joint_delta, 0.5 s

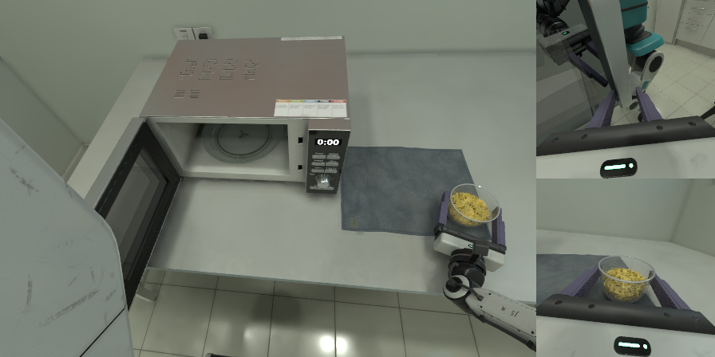R joints 64 67 -120 86 -43 -60 -31, 569 -548 48, 93 -35 -14, -35 -93 0, 108. L joints 89 85 -120 85 -38 97 -131, 246 377 108, -42 -76 -50, -88 48 0, 48. Torso joints 336. Camera 164 -118 741, 55 13 -83, 11 -99 -9

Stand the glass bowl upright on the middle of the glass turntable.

R537549517562513522446492 L525569539473529517571535
